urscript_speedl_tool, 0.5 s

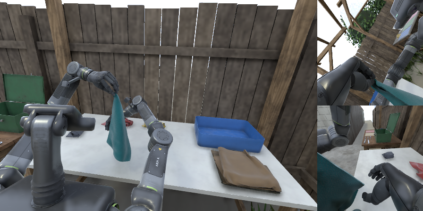R -254 434 740, -28 78 -56, -89 0 45, 52, tips 15 13 124, 21 80 125, 4 80 125, -12 81 122, -28 83 109. L -204 188 655, 71 71 -1, -57 57 59, 0, tips 13 -39 124, 23 -49 125, 4 -50 126, -12 -47 121, -27 -49 110. Base. Camera 641, 1 35 94, 100 -4 0

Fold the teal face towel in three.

speedl(in_tool([0.021, -0.015, -0.001, 0.02, 0.03, -0.03]), a=5) # right
rq_move(117) # right
set_thumb([0.000, 0.000, 0.000]) # right
set_index([0.000, 0.000, 0.000]) # right
set_middle([0.000, 0.000, 0.000]) # right
set_ring([0.000, 0.000, 0.000]) # right
set_little([0.000, 0.000, 0.000]) # right
speedl(in_tool([0.000, 0.000, 0.000, 0.00, 0.00, 0.00]), a=5) # left
rq_move(255) # left
set_thumb([0.000, 0.000, 0.000]) # left
set_index([0.000, 0.000, 0.000]) # left
set_middle([0.000, 0.000, 0.000]) # left
set_ring([0.000, 0.000, 0.000]) # left
set_little([0.000, 0.000, 0.000]) # left
set_base([0.000, 0.000, 0.000])
